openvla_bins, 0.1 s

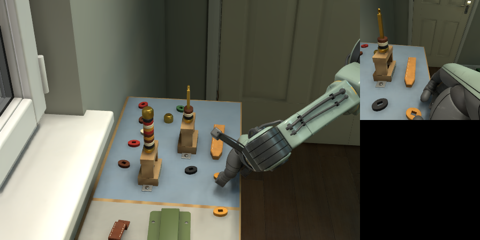R 107 128 1269, -44 63 64, 42 -49 76, 17, tips 22 31 129, 23 82 131, 8 53 89, -13 48 80. Camera 813, 0 -84 -54

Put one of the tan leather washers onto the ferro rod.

126 131 131 128 128 128 25 128 130 128 128 126 128 128 128 128 128 128 128
